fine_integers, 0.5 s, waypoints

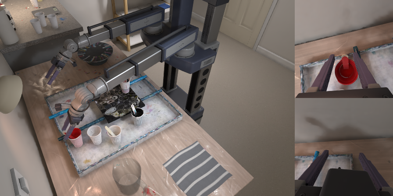R 848 -94 180, 76 8 -64, -5 -98 -18, 80. L 888 292 137, 56 -9 -82, -16 -99 0, 48. Camera 870 976 957, -39 -58 -72, -83 56 0
84794,-9369,17995,-27201,1872,-12531,8000,88786,29181,13656,29473,-2388,9144,4803

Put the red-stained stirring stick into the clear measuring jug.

84781,-9373,18017,-27208,1875,-12523,8000,88806,29169,12878,29784,-2425,8295,4201
